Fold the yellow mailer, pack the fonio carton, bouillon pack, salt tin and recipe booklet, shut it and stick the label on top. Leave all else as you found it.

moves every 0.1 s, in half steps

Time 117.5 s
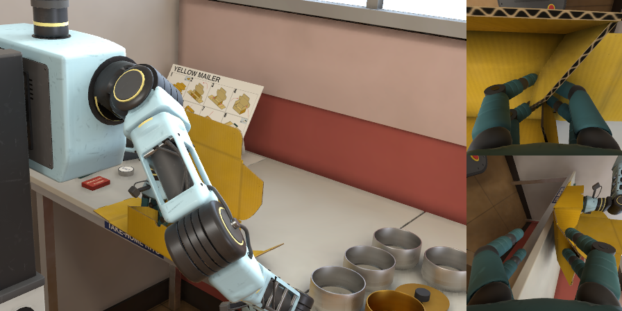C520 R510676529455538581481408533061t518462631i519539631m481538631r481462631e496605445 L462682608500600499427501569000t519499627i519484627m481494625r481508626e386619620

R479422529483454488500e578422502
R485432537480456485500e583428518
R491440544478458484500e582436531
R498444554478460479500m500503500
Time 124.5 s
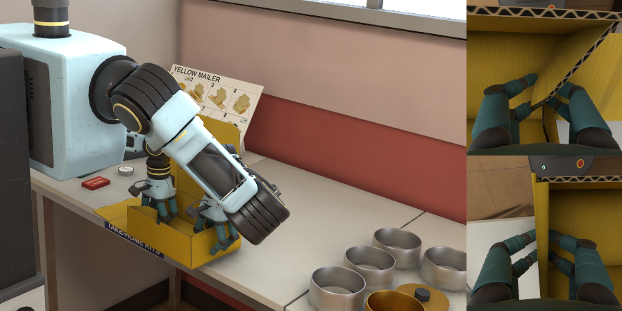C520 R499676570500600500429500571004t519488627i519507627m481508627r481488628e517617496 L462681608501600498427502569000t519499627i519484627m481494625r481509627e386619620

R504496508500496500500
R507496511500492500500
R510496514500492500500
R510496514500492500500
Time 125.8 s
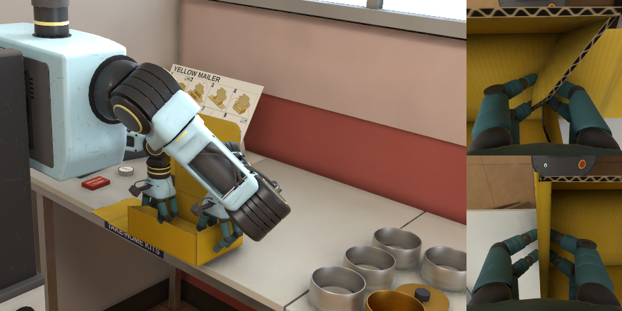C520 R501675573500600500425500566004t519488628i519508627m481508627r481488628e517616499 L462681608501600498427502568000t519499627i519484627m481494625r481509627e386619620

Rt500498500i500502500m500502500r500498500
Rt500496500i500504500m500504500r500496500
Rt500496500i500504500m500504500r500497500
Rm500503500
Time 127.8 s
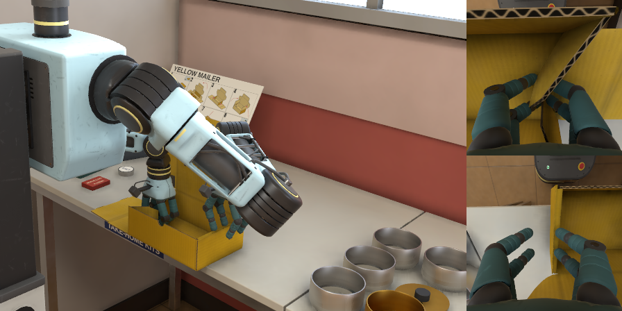C520 R506662569500600501426499567032t519476631i519524631m481524631r481476631e521611494 L462682608501600499427501568000t519498627i519483627m481494626r481509627e386619620

R503524499
hold
R503520497i500501501m500501501
hold
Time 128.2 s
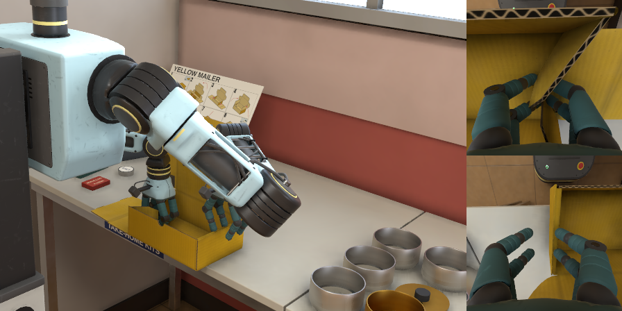C520 R505663570499600501426498567031t519476631i519524630m481523630r481476631e521611494 L462682608501600499427502568000t519498627i519483627m481494626r481509627e387619619

Rm500502501
hold
R503514497t500494500i500508502m500508502r500494501
R503498497t500487499i500517501m500518501r500487500
R497482501495500496500t500488500i500519501m500520501
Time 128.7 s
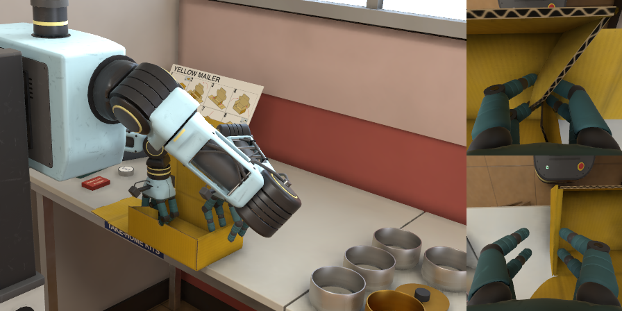C520 R506663569499600501426499567050t519468631i519533632m481533631r481469631e521611494 L462682608501600499427501568000t519498627i519483627m481494626r481509627e387619620

R481488517494500494500i500516500m500517500
R466510530493500491500i500503500m500503500
R467562529t500499500i500497500m500496500
R479600518496500494500i500495500
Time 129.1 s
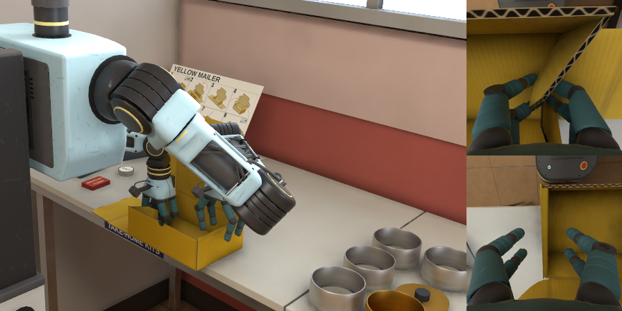C520 R502666573503600497426504567061t519463631i519540632m481540631r481463631e519614500 L462682608501600499427501568000t519498627i519483627m481494626r481509627e386619620

R492604506
R498588499
R501564498
R500546500
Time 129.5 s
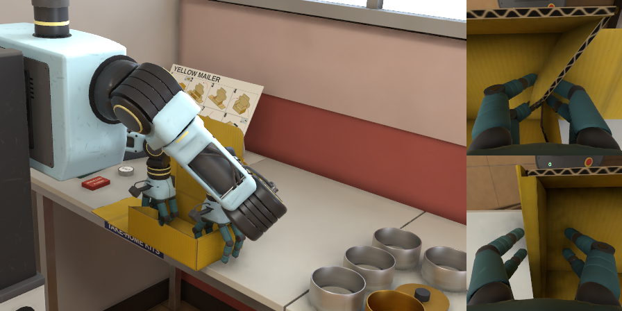C520 R501680573504600496426505567059t519463631i519538631m481538631r481463631e516617501 L462682608501600499427501568000t519498627i519483627m481494626r481509627e386619620

R498530499
hold
hold
hold
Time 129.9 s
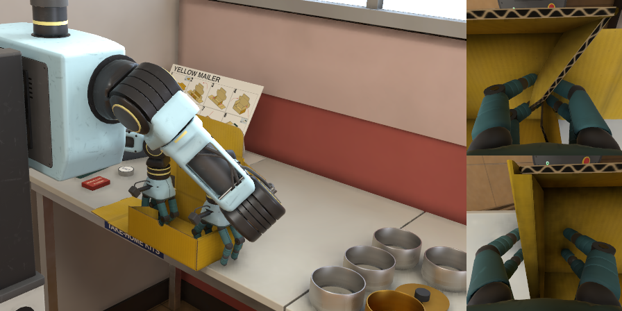C520 R501681574502600499426503567057t519463631i519536630m481536631r481463631e515617501 L462682608501600499427501568000t519498627i519483627m481494626r481509627e387619619

L494512498t500499499i500509499m500510495r500491496
L494502498t500500499i500503500m500503499r500497499
Ri500502501m500503501 L496494499t500501500i500499500m500499500r500501500
L498486499t501502500i500497500m500497500r500503500
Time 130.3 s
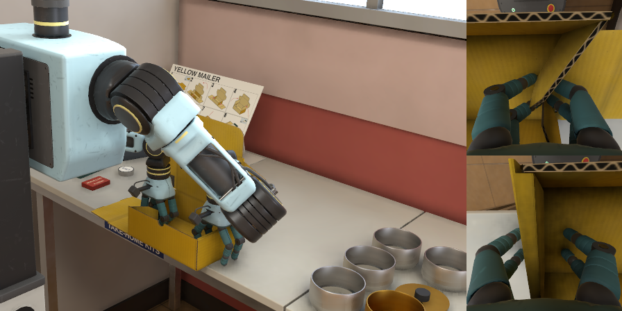C520 R501681574502600499425502567057t519463631i519536630m481536630r481463631e515618500 L461681608500600499427501568002t519500627i519482628m481493626r481511627e386619620

Ri500503501 L511482498502498501500t501504500i500495500m500495500r500504500
Rm500504501 L527480497503496499500t500519502i500488502m500486503r500513502
Ri500503502 L538486494506496496500t500524503m500488504r500516503
L543492492506498494500t499517502i500494502m500491504r500517503
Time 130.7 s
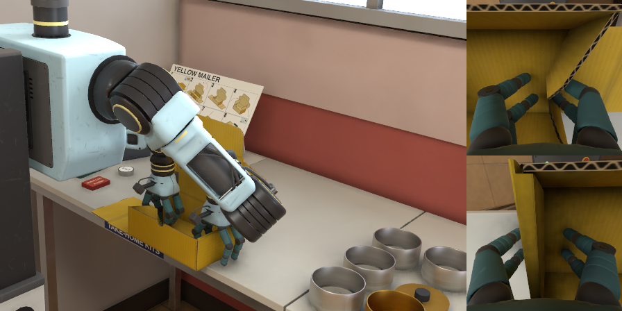C520 R501681574502600499426502567057t519463631i519536630m481536630r481463631e515618500 L465679607501600501426500567032t519520630i519471630m481481629r481524630e389618619

Ri500504502m500505502 L544496490510498491500t500506501i500501501r500514502
L544498488510500489500m500497502r500504501
R501518496 L544500490512500489500t500499501i500504501r500501500
L542500494512500489500i500504501r500499500
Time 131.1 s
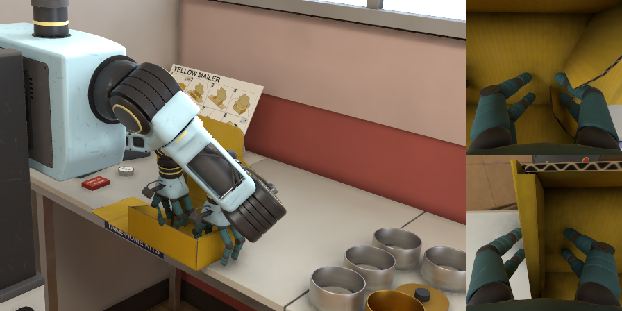C520 R501681574502600499426502567057t519463631i519536631m481536631r481463631e515617500 L472678606506600507426500567032t519523631i519474631m481478631r481534631e394619617

Rm500505501 L544500501i500504501
Ri500504502 L542500508506500494500t500497499i500503499m500506498r500494499
Rm500505501 L529500508t500494498i500507498m500511497r500489498
L513498505501500498500t500492497i500511496m500512496r500485497
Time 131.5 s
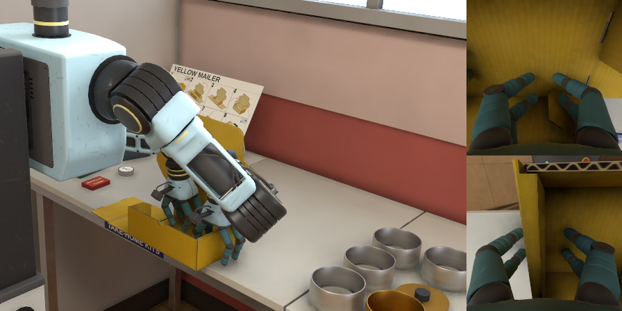C520 R501681573502600499425502567058t519463631i519537631m481537631r481463631e516617500 L478678607509599510425500567023t519519630i519480630m481484630r481528630e398619616

Rm500505501 L489482494494500504500t500494498i500510497r500487498
Ri500504501 L469464485488500509500t500505502i500496502m500492502r500496501e488490517
Rm500505501 L457438485487500512500m500489503r500499502
R501516498 L455416490488500511500r500501503
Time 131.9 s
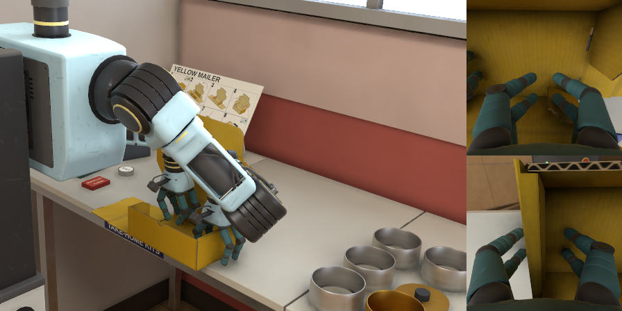C520 R501681573502600499425502567058t519463631i519537631m481537631r481463631e516617500 L474672604505600505425500567025t519521631i519480631m481481630r481522631e397617618

R501500498m500506500 L456402499489500507500r500501502
R501478498 L455400514491502501500
R498440499497500497500 L444422538495504485500i500499500
R498398499502500501500i500501500m500499500 L432452561499506468500r500500499
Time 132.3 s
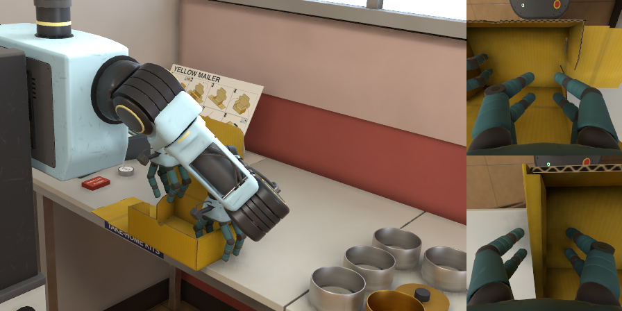C520 R502676574503600498426504567061t519463631i519540632m481542631r481463631e516617500 L467658608508600501426505567028t519522631i519478631m481478631r481522632e391614623

R497370497503500503500i500498499m500496500 L418478577501506456500
R492368499504500506500i500497499 L415492585501506448500
R471402522 L416498587502506446500
R446448547 L424498584503508448500
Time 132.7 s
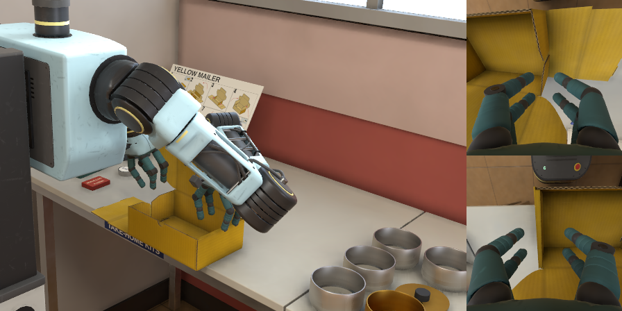C520 R499657575500600500426500567059t519463631i519538631m481538631r481463631e520613501 L455656621536593500433525570028t519522631i519477631m481478631r481522631e363608627

R426486567 L446498564504506463500
R421514570 L471498541
R440552551 L495498520
R467588529 L505500510
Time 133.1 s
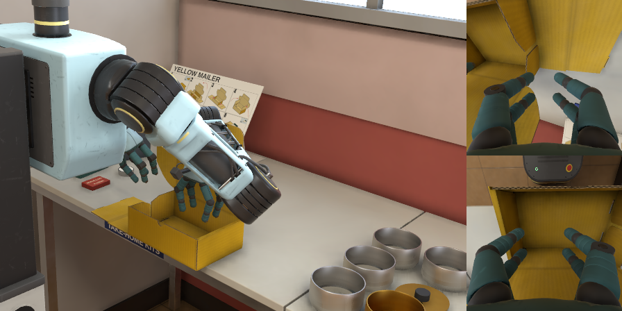C520 R488661586500600499426501567059t519463631i519537631m481538631r481463631e514616514 L450656628547588501438532571028t519522631i519477631m481478631r481522631e348600626

R488612509 L508500507
R498616499 L509500505
R498596495 L506500506
R499570496 L507500509
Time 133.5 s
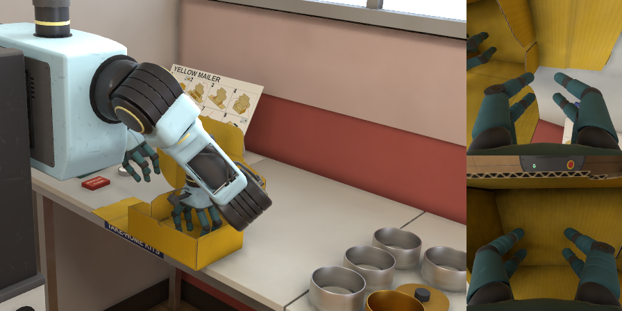C520 R487678586500600499426500567059t519463631i519537631m481538631r481463631e510620514 L451656630547588501438532571028t519522631i519477631m481478631r481522631e349601626

R499550496 L517498519
R501536496 L530498530
R501524496 L539498539
L539500541
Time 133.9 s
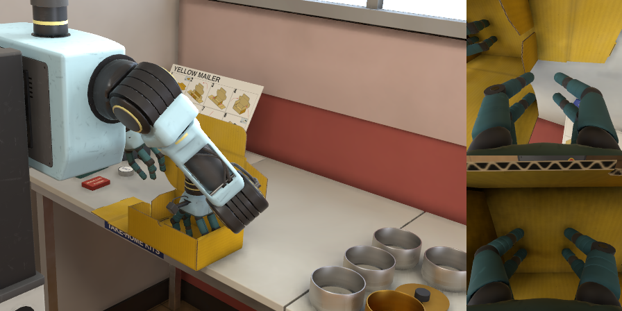C520 R487681586500600500425500567059t519462631i519537631m481537631r481463631e509620513 L455655634547588501438532572028t519522631i519477631m481478631r481522631e353603627

L524502529494500504500
Rt500501500 L499504510490498511500
L462506482482498521500
L431508461475498529500
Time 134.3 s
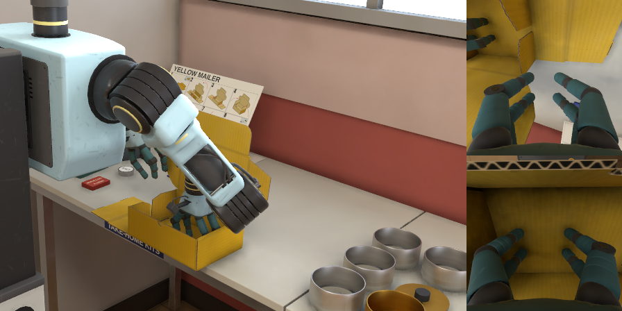C520 R487681586500600500425500567059t519462631i519537631m481537631r481463631e509620513 L454656635541591495435532569028t519522631i519477631m481477631r481522631e357603628

Rr500500501 L412510448468500536500
L409510445467500535500
L432508459476500527500
Rt499501501
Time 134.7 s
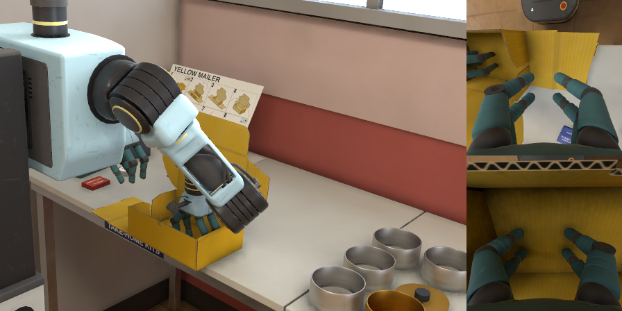C520 R487681586500600500425500567059t519462631i519537631m481537631r481463631e509621513 L441658627525595481430532564028t519522631i519477631m481477631r481522631e352600628

hold
Rt499502501
Rr500499501
hold
Ri500499501m500500501 L488510485491498497500t500512500i500489500m500489500r500512500
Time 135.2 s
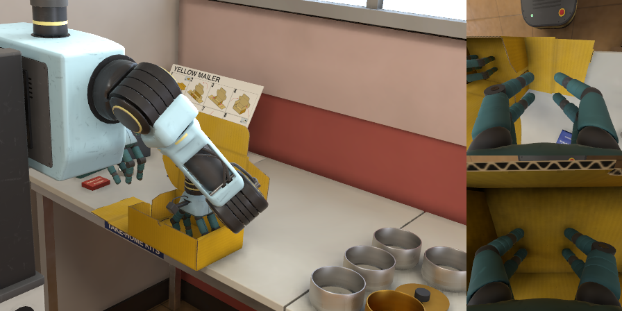C520 R487681586500600500426500567059t519463631i519537631m481537631r481463631e509620514 L439658627523595480429531564028t519522631i519477631m481477631r481522631e351600628

L465530460474494489500t500516500i500484500m500485500r500516500
L441548437460490482500i500486500m500486500
L427560424451486477500
L421568424450486472500
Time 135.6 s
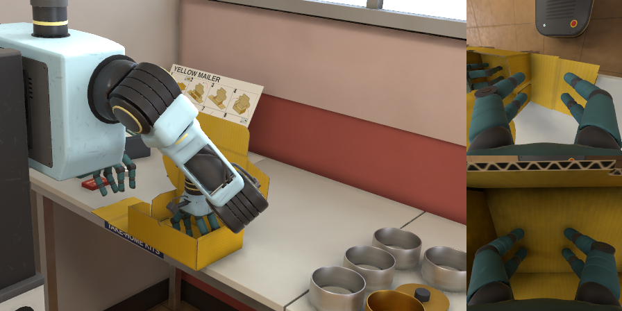C520 R487681586500600500426500567058t519463631i519537631m481537631r481463631e509620514 L432664618532588465430547554058t519537631i519463631m481463631r481537631e342596625

L418578431453484471500
L415588445460484469500
L414596455466484469500
L416602468471484467500
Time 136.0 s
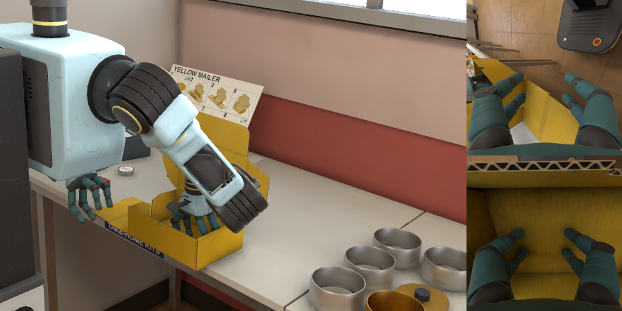C520 R487681586500600500426500567058t519462631i519537631m481537631r481463631e509620514 L419677608549570448437569534060t519538631i519462631m481462631r481538631e334592619

Rt500503500 L421602483475484462500
L437596510482484455500
L460584541491484452500
L483568562500478451500
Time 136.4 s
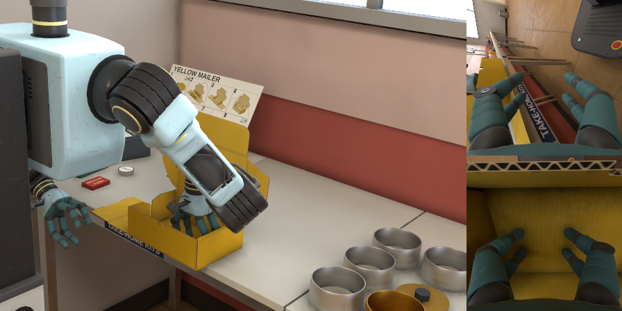C520 R487681586500600500425500567058t519463631i519537631m481537631r481463631e509620513 L408692608568550446452586519060t519538631i519462631m481462631r481538631e333605610

L501552570503472456500
L516534563505462468500e543574449
Rr500498500 L532518549505454480500e517552438
L531506532503456492500e498530440
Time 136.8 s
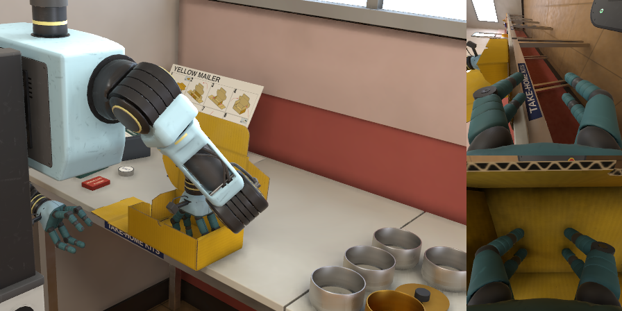C520 R487681586500600500425500567058t519463631i519537631m481537631r481463631e509620513 L409699618585535461468594514060t519538631i519462631m481462631r481538631e340618601

L523500519e492514457
Rt499503500m500499500 L514498509500484500500e493504478
hold
hold
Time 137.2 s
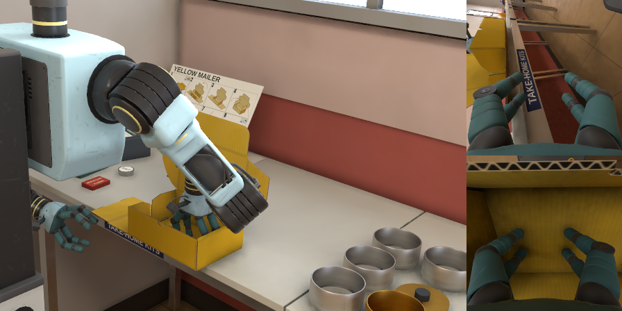C520 R487681586500600500426500567058t519463631i519537631m481537631r481463631e509621513 L412699621590534472467594510060t519538631i519462631m481462631r481538631e339620596

hold
L502466501e474484489
L503432499e451462487
L507402498502508501500
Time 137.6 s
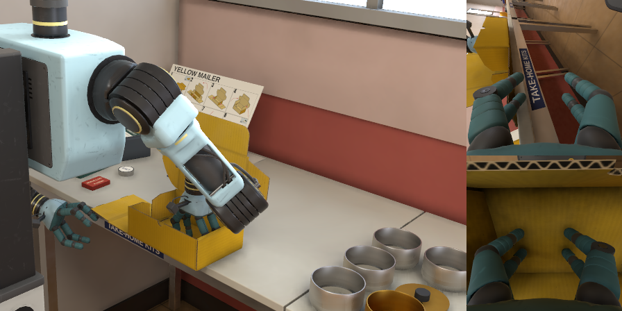C520 R487681586500600500426500567058t518463631i519537631m481537631r481463631e509621513 L412695621590534473467594509060t519538631i519462631m481462631r481538631e336617595

L515392495502520501500
Rt500503501r500498501 L523394493503532503500
L532400492504540508500
L537412492507544515500
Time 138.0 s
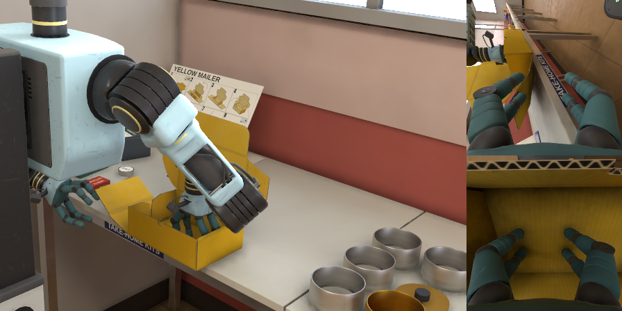C520 R487681586500600500425500567058t518463631i519537631m481537631r481463631e509620514 L414678620585537462467593515060t519538631i519462631m481463631r481538631e329607600

L539422492510544518500
L542434496514544522500
L546440497515542522500m500498500
Rt500503500 L556444503519540524500m500497500
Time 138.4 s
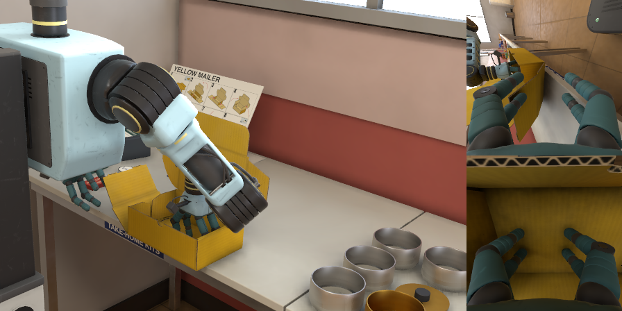C520 R487681586500600500425500567058t518463631i519537631m481537631r481463631e509620514 L420667619569548446462587530060t519538631i519462631m481463631r481538631e330599611

L565448508521534524500
Rm500500501 L579452515522522522500
Rm500500501 L593456520522510521500m500497500
Rt501503500m500500501 L602460517522498521500
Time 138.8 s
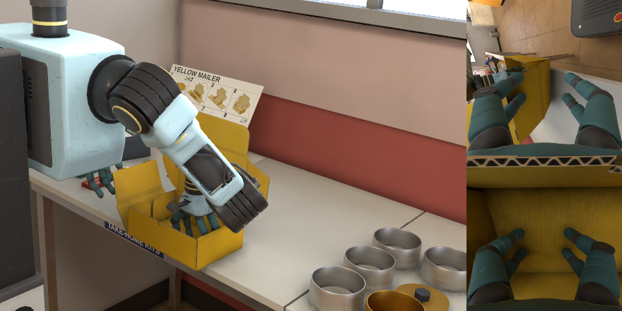C520 R487681586500600500425500567058t518463631i519537631m481537631r481463631e509620514 L431659620553563443457578546060t519538631i519462631m481463631r481538631e338601618

Rm500500499r500498500 L607464510521488520500m500497500
Ri500499500m500500499 L601474491519484519500
Rm500500499 L593484471516482516500
Rm500500501 L581500456513488511500
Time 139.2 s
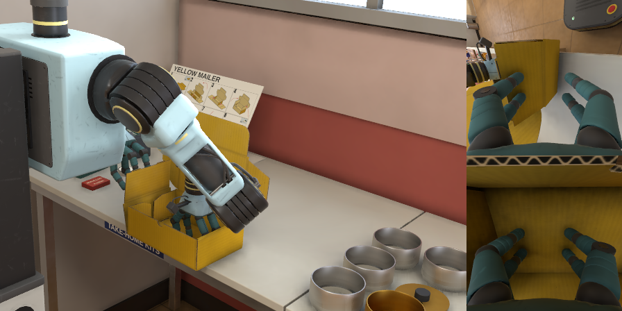C520 R487681586500600500425500567058t519463631i519537631m481537630r481463631e509620514 L447655620549574453446567551060t519538631i519462631m481462631r481538631e348606622

Rm500500501 L568514450
L557532452
L546546459501498503500
L537556468509500512500
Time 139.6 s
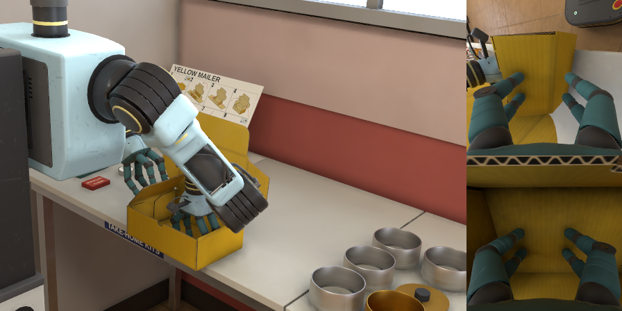C520 R487681586500600500425500566058t519463631i519537631m481537631r481463631e509620514 L457659613548577457443564551059t519538631i519462631m481460631r481538631e356612621

L530558475518500521500m500501501
L524548481528500529500m500501500
Rm500500501r500498501 L519534483532500535500m500502500
Rt500502500i500498501 L515522488534498537500
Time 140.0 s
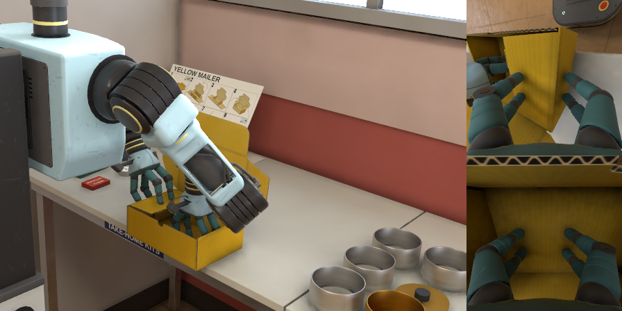C520 R487681586500600500425500566058t519463631i519537631m481537631r481463631e509620514 L460667610537587467435550558060t519538631i519462631m481461631r481538631e364615621

L512518489536498538500
L512516491535498540500
Rm500500501 L511516493535500540500
L511516493535500540500e585498504
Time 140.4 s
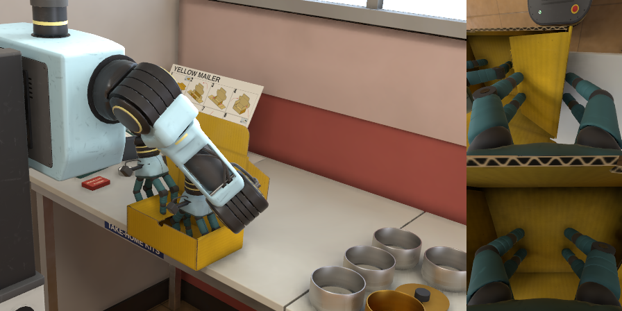C520 R487681586500600500425500566058t519463631i519537631m481537631r481463631e509620513 L461670609518597484427523564061t519538631i519462631m481462631r481538631e376617622

L508514494534500537500e583492504
L506512496524500528500
Lt500499499
Ri500498501
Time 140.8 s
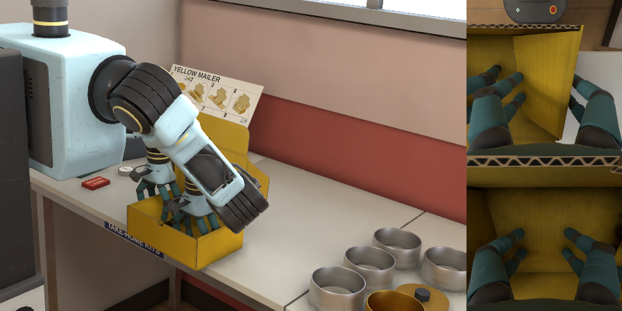C520 R487681586500600501425500566058t519463631i519537631m481537631r481463631e509620513 L462671608501600499425502566061t519539631i519462631m481462631r481539631e387616622

hold
Li500500499
Rt500502501 L502502501t499499500
L499504502t500499501r500488500
L495510507i500500501
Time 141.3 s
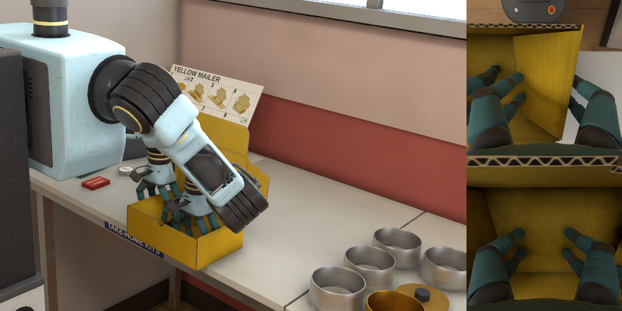C520 R487681586500600500425500566058t519463631i519537631m481537631r481463631e509620513 L462672608501600500425501566061t518538631i519461630m481461631r481537632e387616622

L490516509t500495500i500507500m500507499r500495499
L490524509t500494500i500511500m500510500r500494499
L491526507t500495499m500510499r500495499
Rt500501500i500498500 L493524508t500494499i500511499m500511499r500493499
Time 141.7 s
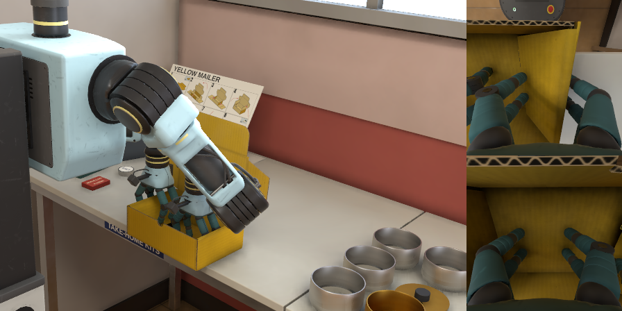C520 R487681586500600500425500566058t519463631i519537632m481537631r481463631e509620514 L461674609500600499425501566050t519533631i519467631m481466631r481532631e385616622

L493518508t500494499i500510499m500510499r500493499
L494514506t500494500i500509499m500509499r500493499
L496508505t500495500i500508499m500508499r500494499
Rm500501500 Lt500495500i500508499m500508499r500494499
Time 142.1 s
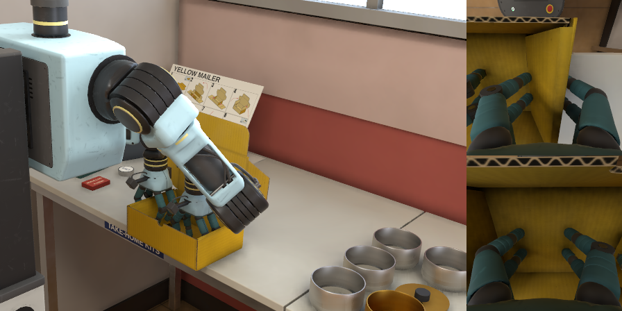C520 R487681586500600500425500566058t519463631i519537631m481537631r481463631e509620514 L459677610500600500425501566035t519525630i519475630m481475630r481525630e384617622

Lt500495499i500509498m500509498r500493499
Rt499501500r500498500 Lt500494499i500510498m500510498r500492499
Lt500493499i500510498m500510498r500490498
Lt500493499i500509498m500509498r500489498
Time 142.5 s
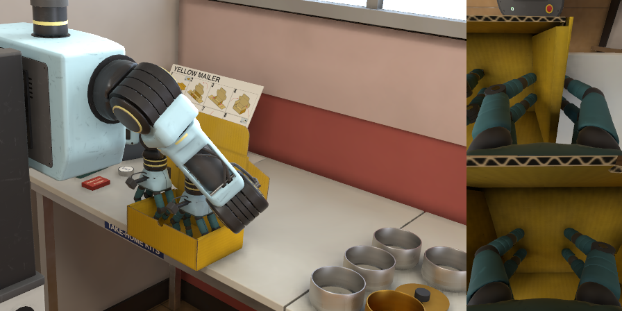C520 R487681587500600500425500567058t518463631i519537631m481537631r481463631e509620514 L459677611500600500425500566023t519521630i519482629m481482629r481521630e384616622

Rm500501500 Li500505499m500505499r500491498
Li500505499m500505499r500490498
L502502501t500491497i500510497m500510497r500485495
L500502500t500490497i500512496m500512496r500484495
L499502502t500490497i500513496m500513496r500483494
L497502503t500490497i500514495m500514495r500483494
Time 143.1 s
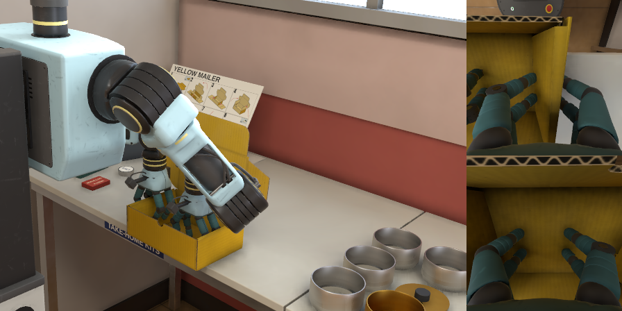C520 R487681587500600500425500567058t518463631i519537631m481537631r481463631e509620514 L459677611500600500425501566021t519520630i519483630m481483629r481519630e384616622

Rt500501501 L497500503t500489496i500515494m500515494r500482493
L496498505t500489496i500516494m500516494r500481492
L496496505t500489496i500518493m500518493r500481492
L496494505t500488496i500519492m500519492r500480491
